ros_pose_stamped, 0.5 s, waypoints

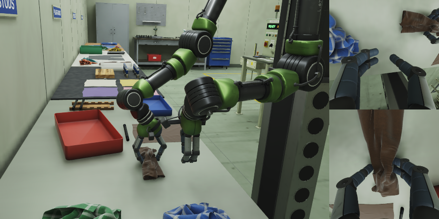R 444 -19 840, -1 0 -100, 100 2 -1, 41, tips 0 -33 146, 12 25 148, -12 27 147. L 370 196 952, -1 -21 -98, -4 -98 21, 25, tips 0 21 146, 12 -20 146, -12 -20 147. Base. Camera 609 937 1316, -21 -93 -29, -98 21 4
right_pose: {position: {x: 0.4441, y: -0.0185, z: 0.8402}, orientation: {x: -0.701, y: -0.714, z: 0.002, w: 0.003}}
right_gripper: {position: 0.0414}
right_thumb: {thumb_x: 0.0000, thumb_y: -0.0327, thumb_z: 0.1456}
right_index: {index_x: 0.0115, index_y: 0.0250, index_z: 0.1476}
right_middle: {middle_x: -0.0115, middle_y: 0.0266, middle_z: 0.1467}
left_pose: {position: {x: 0.3701, y: 0.1965, z: 0.9523}, orientation: {x: 0.994, y: -0.019, z: -0.005, w: 0.107}}
left_gripper: {position: 0.0246}
left_thumb: {thumb_x: 0.0000, thumb_y: 0.0214, thumb_z: 0.1458}
left_index: {index_x: 0.0115, index_y: -0.0205, index_z: 0.1464}
left_middle: {middle_x: -0.0115, middle_y: -0.0202, middle_z: 0.1467}
base: {forward: 0.0000, left: 0.0000, turn_left: 0.000}

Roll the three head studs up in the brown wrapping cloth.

right_pose: {position: {x: 0.4438, y: -0.0185, z: 0.8454}, orientation: {x: -0.700, y: -0.714, z: -0.003, w: -0.003}}
right_gripper: {position: 0.0365}
right_thumb: {thumb_x: 0.0000, thumb_y: -0.0329, thumb_z: 0.1463}
right_index: {index_x: 0.0115, index_y: 0.0149, index_z: 0.1466}
right_middle: {middle_x: -0.0115, middle_y: 0.0259, middle_z: 0.1469}
left_pose: {position: {x: 0.3701, y: 0.1964, z: 0.9523}, orientation: {x: 0.994, y: -0.019, z: -0.005, w: 0.107}}
left_gripper: {position: 0.0239}
left_index: {index_x: 0.0115, index_y: -0.0201, index_z: 0.1464}
left_middle: {middle_x: -0.0115, middle_y: -0.0203, middle_z: 0.1466}
base: {forward: -0.0001, left: 0.0001, turn_left: 0.000}
